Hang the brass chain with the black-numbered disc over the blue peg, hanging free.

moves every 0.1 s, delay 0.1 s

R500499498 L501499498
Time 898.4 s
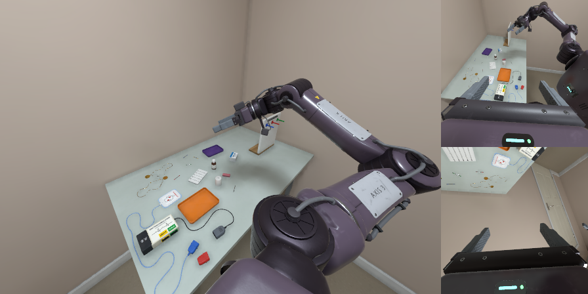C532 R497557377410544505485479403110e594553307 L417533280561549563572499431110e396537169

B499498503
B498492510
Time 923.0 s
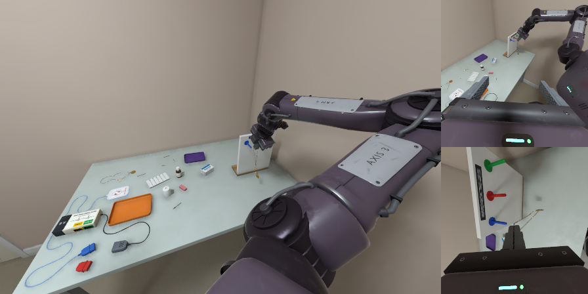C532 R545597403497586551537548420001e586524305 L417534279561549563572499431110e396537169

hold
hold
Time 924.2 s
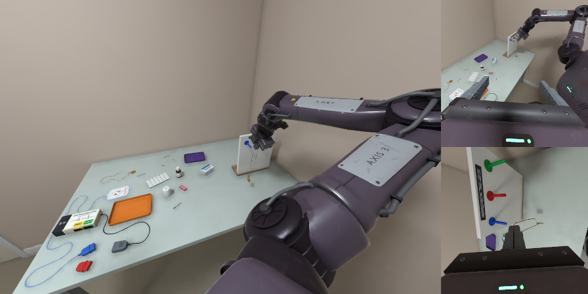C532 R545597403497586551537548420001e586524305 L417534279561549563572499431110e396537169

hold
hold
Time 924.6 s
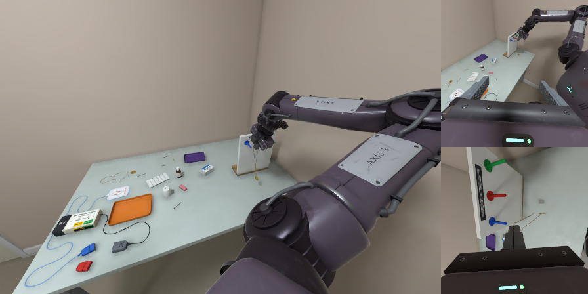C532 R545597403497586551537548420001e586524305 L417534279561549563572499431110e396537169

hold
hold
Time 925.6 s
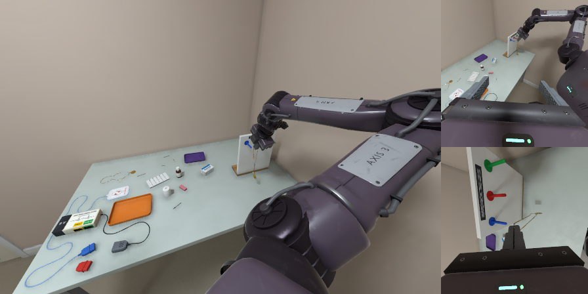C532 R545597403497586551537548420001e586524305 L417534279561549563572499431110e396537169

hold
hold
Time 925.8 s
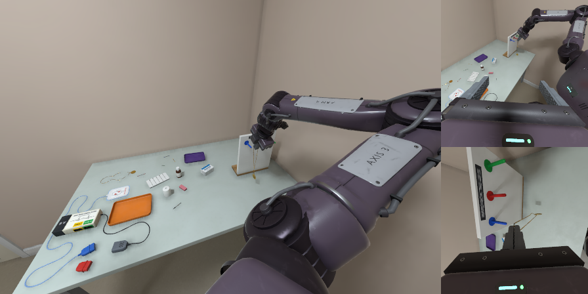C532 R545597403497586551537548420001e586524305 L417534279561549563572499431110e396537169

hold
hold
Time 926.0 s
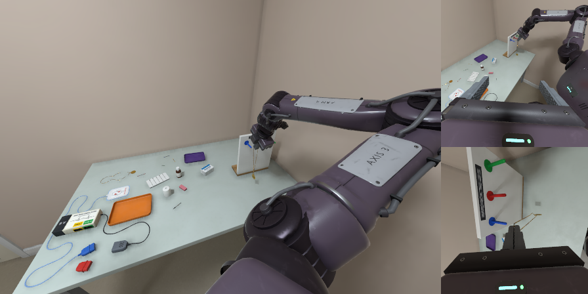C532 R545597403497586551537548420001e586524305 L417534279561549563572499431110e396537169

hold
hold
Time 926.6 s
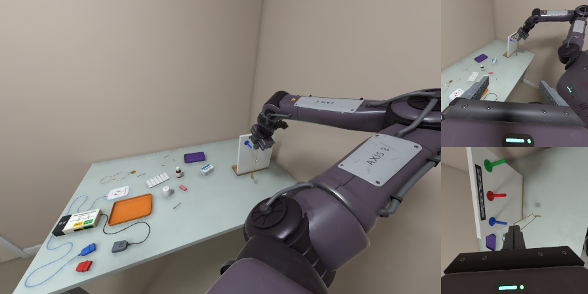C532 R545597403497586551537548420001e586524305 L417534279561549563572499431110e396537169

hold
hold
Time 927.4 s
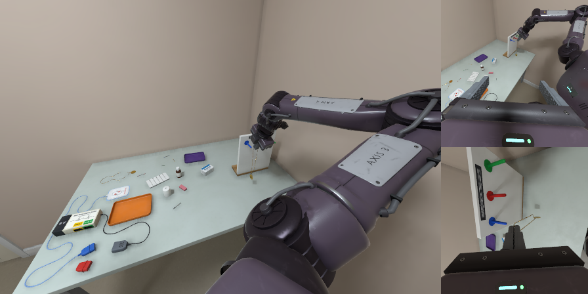C532 R545597403497586551537548420001e586524305 L417534279561549563572499431110e396537169

hold
hold
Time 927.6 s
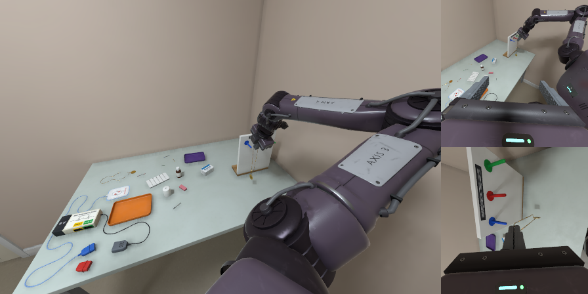C532 R545597403497586551537548420001e586524305 L417534279561549563572499431110e396537169

hold
hold
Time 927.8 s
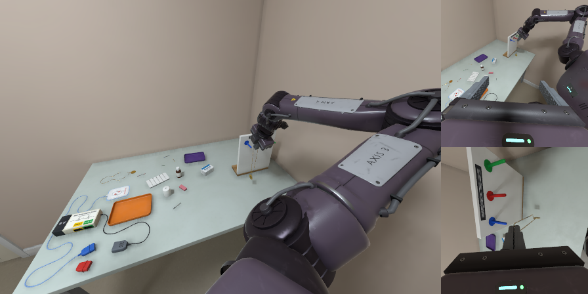C532 R545597403497586551537548420001e586524305 L417534279561549563572499431110e396537169

hold
hold
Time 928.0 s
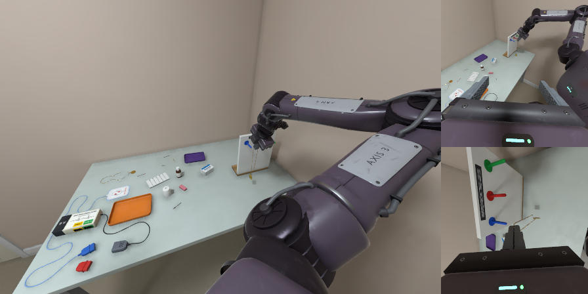C532 R545597403497586551537548420001e586524305 L417534279561549563572499431110e396537169

hold
hold
R500499501
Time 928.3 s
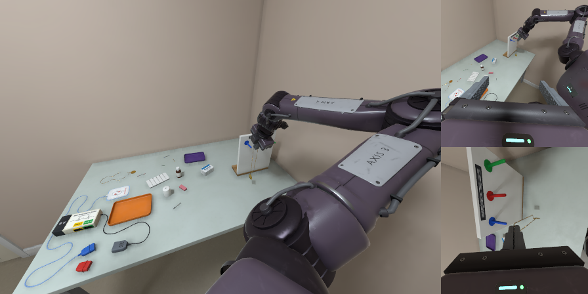C532 R545597403497586551537548420001e586524305 L417534279561549563572499431110e396537169

R499499505501500499500
R497499510
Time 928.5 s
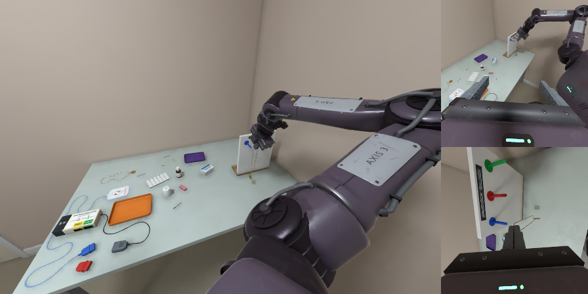C532 R545597404498586551537548421001e585524306 L417534279561549563572499431110e396537169

R495500513
R495500514
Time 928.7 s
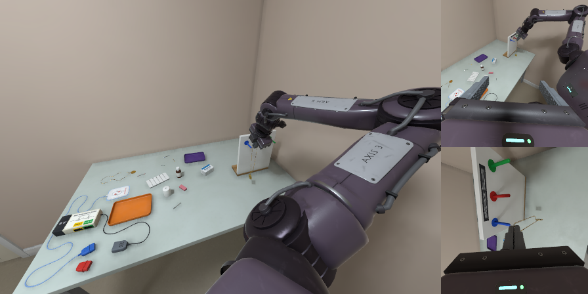C532 R544597408498586551537548421001e584524309 L417534279561549563572499431110e396537169

R495499514
R495498513
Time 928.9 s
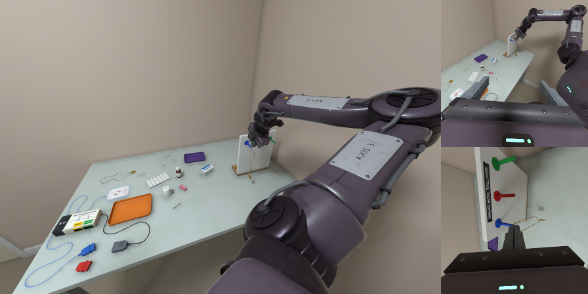C532 R543598411498586551537548421001e582525312 L417534279561549563572499431110e396537169

R496498513e494507515
R497499512
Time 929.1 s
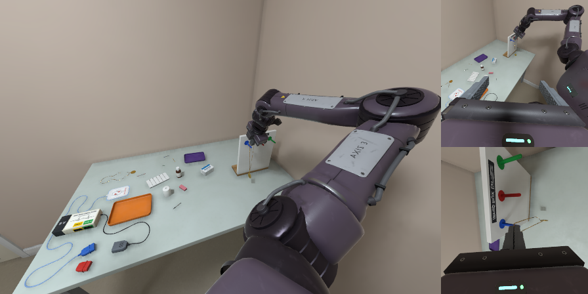C532 R542598414498586551537548421001e581526315 L417534279561549563572499431110e396537169

R499500512
R502502510
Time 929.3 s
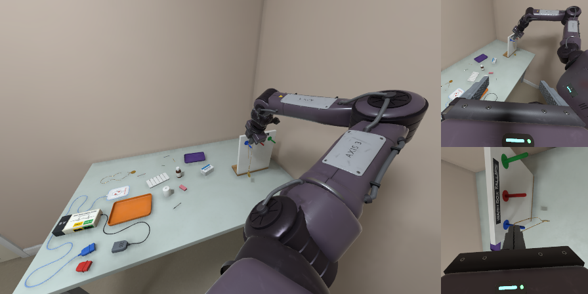C532 R542598417498586551537548421001e580527318 L417534279561549563572499431110e396537169

R505503508
R506505504
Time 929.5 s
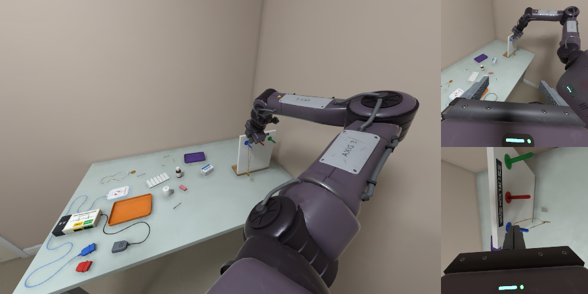C532 R542599419498586551537548421001e580527319 L417534279561549563572499431110e396537169

R506506502
R504505500
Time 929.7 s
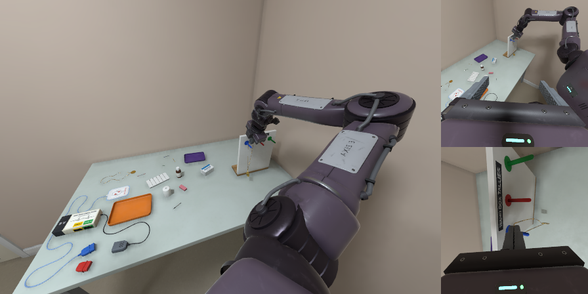C532 R544601420498586551537548421001e579528319 L417534279561549563572499431110e396537169

R502503499
R501501499
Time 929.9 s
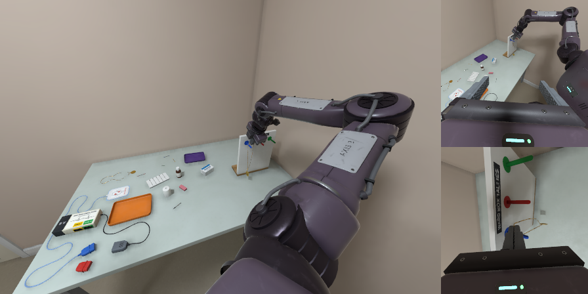C532 R544601420498586551537548421001e579528319 L417534279561549563572499431110e396537169

R501500499
hold
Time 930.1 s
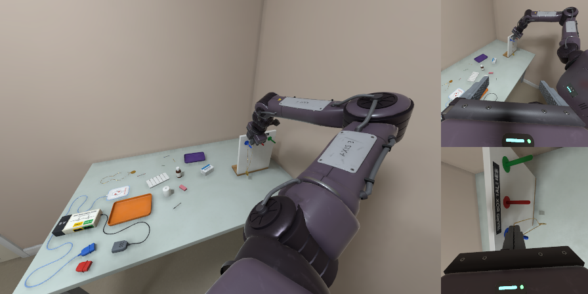C532 R544602421498586551537548421001e580528319 L417534279561549563572499431110e396537169

hold
hold
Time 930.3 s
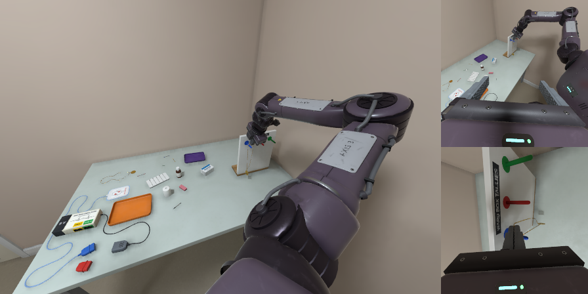C532 R544602421498586551537548421001e579528319 L417534279561549563572499431110e396537169

hold
hold
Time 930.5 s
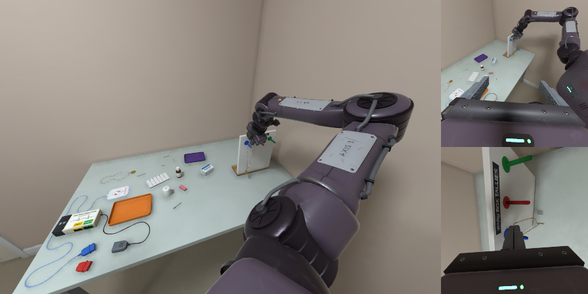C532 R544602421498586551537548421001e579528319 L417534279561549563572499431110e396537169

hold
hold
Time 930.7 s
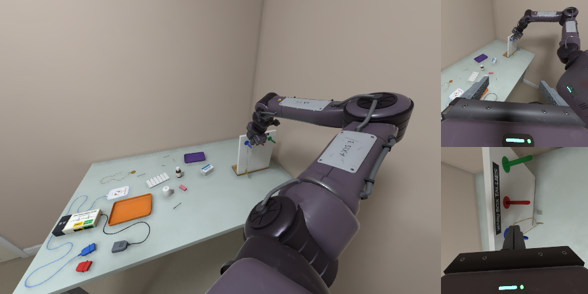C532 R544602421498586551537548421001e580528319 L417534279561549563572499431110e396537169

hold
hold
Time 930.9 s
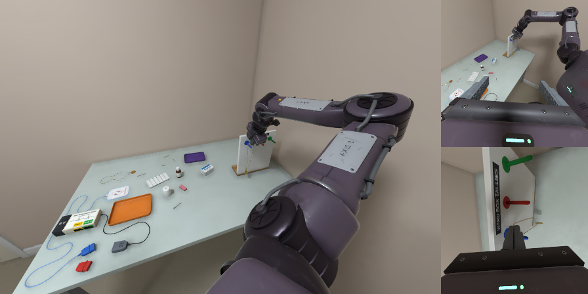C532 R544602421498586551537548421001e579528319 L417534279561549563572499431110e396537169

hold
hold
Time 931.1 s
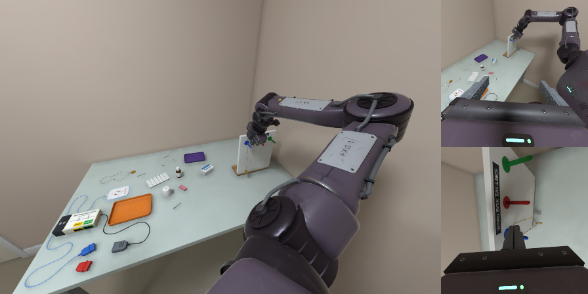C532 R544602421498586551537548421001e579528319 L417534279561549563572499431110e396537169

hold
hold
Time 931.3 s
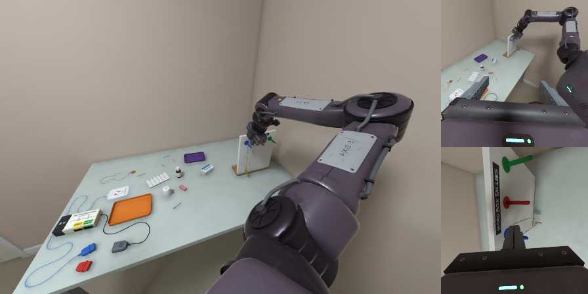C532 R544602421498586551537548421001e579528319 L417534279561549563572499431110e396537169

hold
hold
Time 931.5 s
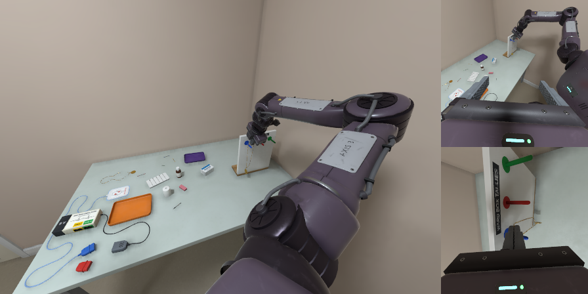C532 R544602421498586551537548421001e579528319 L417534279561549563572499431110e396537169

hold
hold
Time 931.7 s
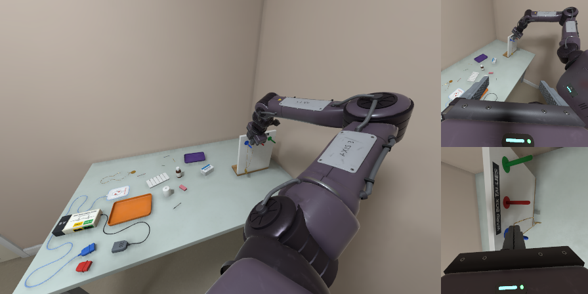C532 R544602421498586551537548421001e579528319 L417534279561549563572499431110e396537169

hold
hold
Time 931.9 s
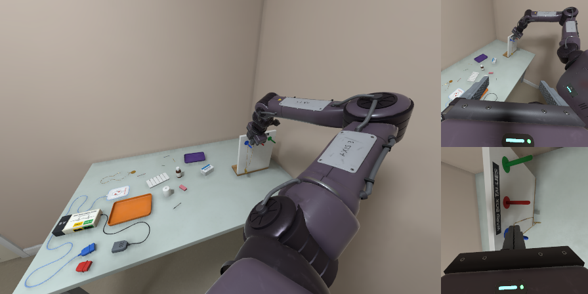C532 R544602421498586551537548421001e579528319 L417534279561549563572499431110e396537169

hold
hold
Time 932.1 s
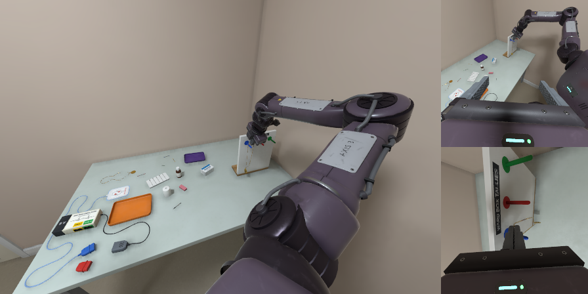C532 R544602421498586551537548421001e579528319 L417534279561549563572499431110e396537169

hold
hold
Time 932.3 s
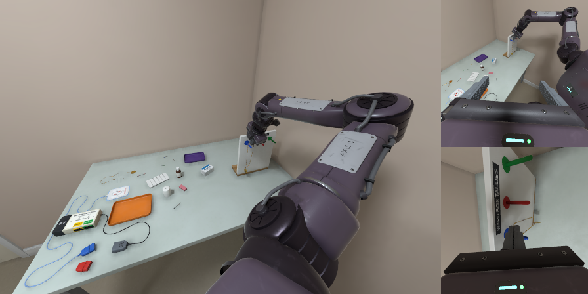C532 R544602421498586551537548421001e579528319 L417534279561549563572499431110e396537169

R500499498500500500513
hold
hold
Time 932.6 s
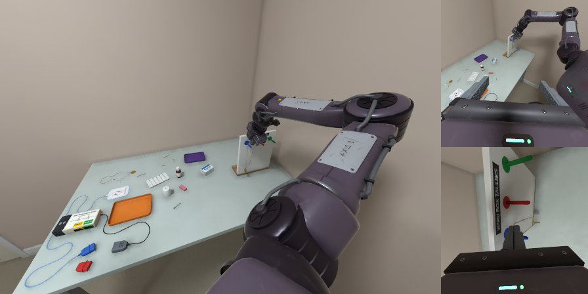C532 R544602421498586551537548421001e579528319 L417534279561549563572499431110e396537169

hold
hold
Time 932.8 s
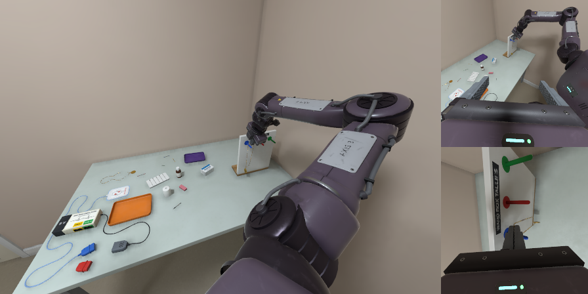C532 R544602420498586551537548421007e579528319 L417534279561549563572499431110e396537169

hold
hold
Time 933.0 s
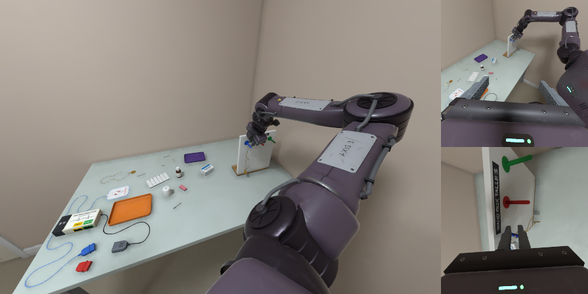C532 R544602420498586551537548421014e579528319 L417534279561549563572499431110e396537169

hold
hold
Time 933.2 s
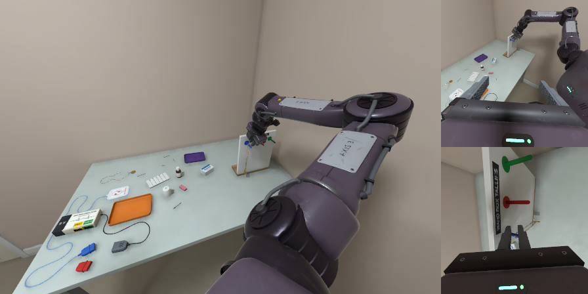C532 R544602420498586551537548421014e579528319 L417534279561549563572499431110e396537169

R501498498
R501497498
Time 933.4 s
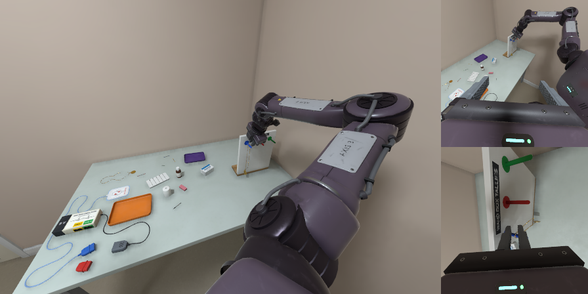C532 R544602420498586551537548421014e579528319 L417534279561549563572499431110e396537169

R502494496500499500500
R503489493500499500508
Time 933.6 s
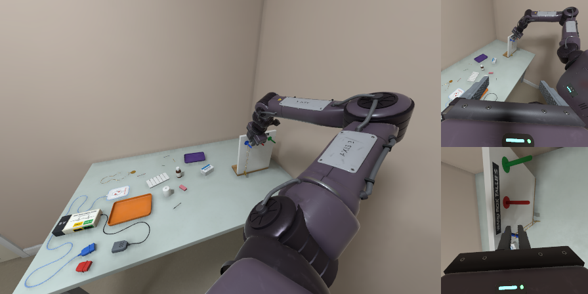C532 R544601420498586551537548421014e580528319 L417534279561549563572499431110e396537169

R505484487
R508482481500500500529
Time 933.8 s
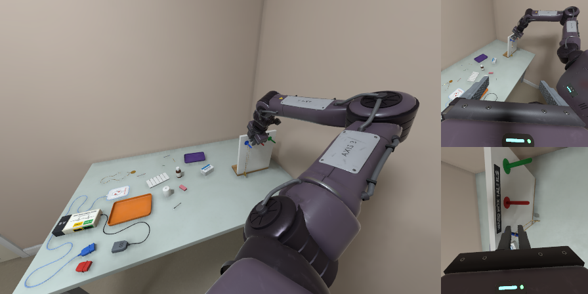C532 R545599419498586551538548421014e581526316 L417534279561549563572499431110e396537169

R513482473
R516483466500500500540e514494469
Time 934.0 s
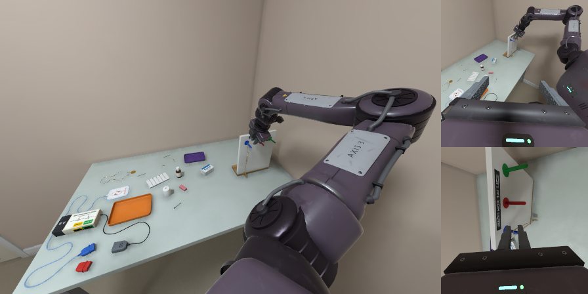C532 R547595414498586551538548421018e583524310 L417534279561549563572499431110e396537169

R517484463500500501540
R517485464500500501531
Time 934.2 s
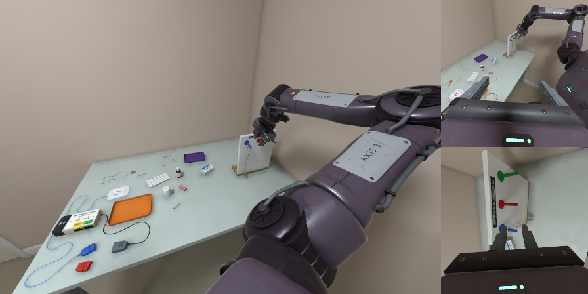C532 R550591406498586551538548421047e587523302 L417533279561549563572499431110e396537169

R514488472
R509492481e506502485
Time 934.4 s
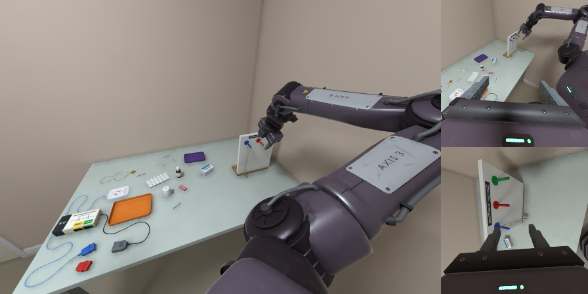C532 R554588399497586552537549421070e588522295 L417533279561549563572499431110e396537169

R505495490e505506495
hold
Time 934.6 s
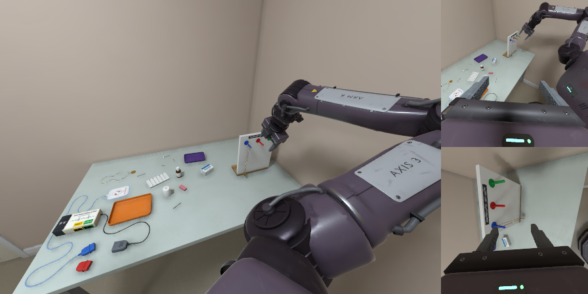C532 R556587396497586551537549421070e590524293 L417534280561549563572499431110e396537170

hold
hold
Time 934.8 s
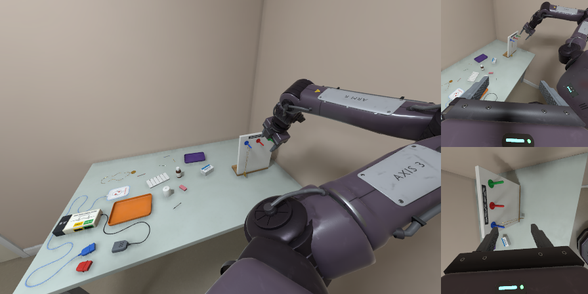C532 R556587396497586551537548421070e590524293 L417534280561549563572499431110e396537169

hold
hold
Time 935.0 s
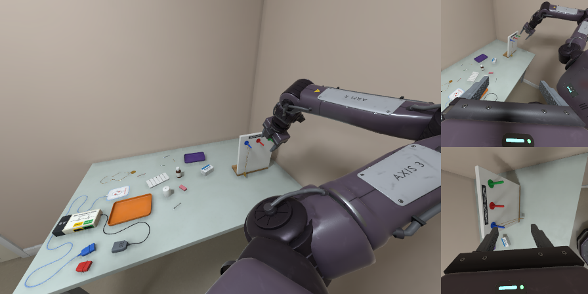C532 R556587396497586551537548421070e590524293 L417534280561549563572499431110e396537169

hold
hold
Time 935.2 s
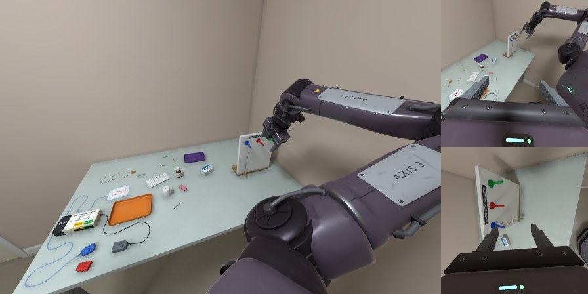C532 R556587396497586551537548421070e590524293 L417534280561549563572499431110e396537169

hold
hold
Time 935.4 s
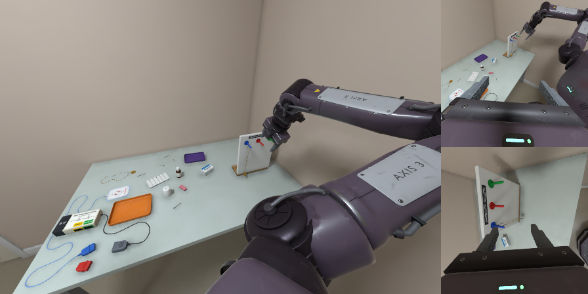C532 R556587396497586551537548421070e590524293 L417534280561549563572499431110e396537169

hold
hold
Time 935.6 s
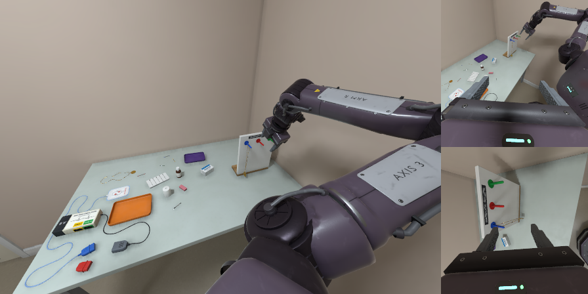C532 R556587396497586551537548421070e590524293 L417534280561549563572499431110e396537169

hold
hold
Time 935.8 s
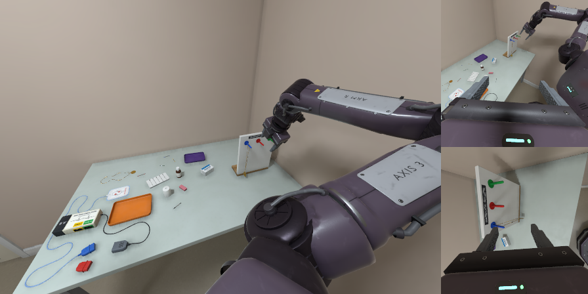C532 R556587396497586551537548421070e590524293 L417534280561549563572499431110e396537169

done
